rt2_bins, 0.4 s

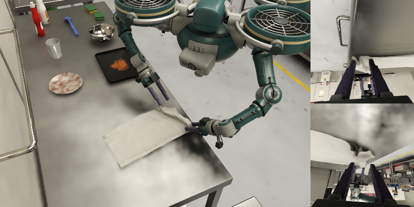R 182 -141 60, 31 70 -64, -92 40 0, 40. L 263 23 22, -37 -67 -64, 88 -47 -1, 34. Camera 1094 150 977, -67 -24 -70, -35 93 1

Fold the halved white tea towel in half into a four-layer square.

0 119 98 136 135 125 126 128 126 125 156 134 124 131 148
